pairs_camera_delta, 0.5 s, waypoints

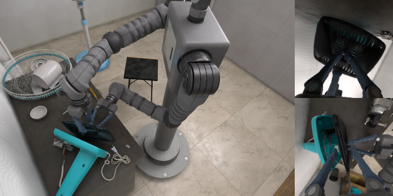R -273 117 826, -9 67 74, 27 -70 66, 44. L -266 151 900, -42 77 -48, 91 40 -14, 5. Camera 1675, 7 -61 -79

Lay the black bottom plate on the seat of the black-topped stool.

R: position x=+0 y=+0 z=+0 rotation rx=-0.1 ry=+0.0 rz=+0.0 grip=-20 | L: position x=+0 y=+0 z=+0 grip=-5
